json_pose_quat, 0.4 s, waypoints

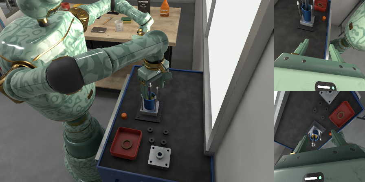R 487 -88 243, -1 0 -100, -61 -79 0, 78. L 363 225 152, -1 -77 -64, -100 0 1, 70. Base. Camera 575 -636 795, -19 68 -71, 97 22 -5
{"right": {"position": [0.487, -0.088, 0.243], "rotation": [0.000, -0.947, 0.321, 0.005], "gripper": 0.078}, "left": {"position": [0.363, 0.225, 0.152], "rotation": [0.302, 0.642, -0.640, 0.296], "gripper": 0.070}, "base": [0.000, 0.000, 0.000]}

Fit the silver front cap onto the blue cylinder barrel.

{"right": {"position": [0.516, -0.170, 0.161], "rotation": [-0.002, -0.856, 0.516, 0.004], "gripper": 0.102}}
